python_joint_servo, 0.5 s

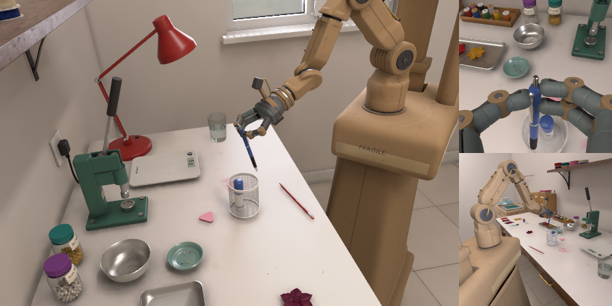R joints 33 34 124 0 -49 112, 465 -224 234, 82 -36 -43, -43 -90 -7, 4, tips 0 -10 107, 10 9 108, -10 8 109. Torso joints 483. Camera 1070 206 631, -68 -52 -51, -58 81 -6
arm.servo_j([0.577, 0.591, 2.157, 0.005, -0.856, 1.963])
arm.gripper.move(0.004)
arm.move_thumb(0.000, -0.010, 0.107)
arm.move_index(0.010, 0.009, 0.108)
arm.move_middle(-0.010, 0.008, 0.109)
torso.move(0.483)

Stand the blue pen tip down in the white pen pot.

arm.servo_j([0.558, 0.732, 2.082, 0.024, -1.083, 1.884])
arm.gripper.move(0.000)
arm.move_thumb(0.000, -0.005, 0.105)
arm.move_index(0.010, 0.002, 0.103)
arm.move_middle(-0.010, 0.001, 0.105)
